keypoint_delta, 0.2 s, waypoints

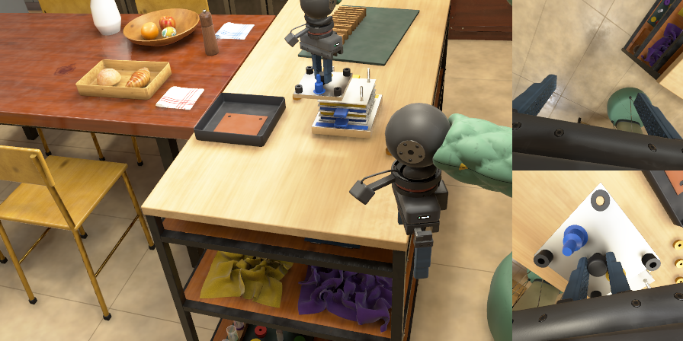R 85 729 1346, 0 100 0, -65 0 76, 25. L 165 666 648, 0 100 0, 0 0 100, 110. Base. Camera 927, -8 60 80, 99 13 0

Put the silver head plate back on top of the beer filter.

R516492521485500518517500480 L500500500500500500500500500 B500500500
